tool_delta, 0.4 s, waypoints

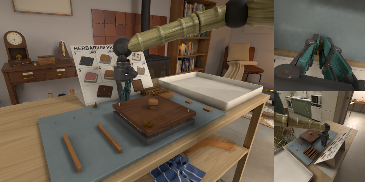R -59 287 711, 0 100 0, -87 1 -48, 12. Base. Camera 1140, 0 34 94, 100 -1 0

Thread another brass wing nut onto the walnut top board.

R500500466500500500488 B500500500
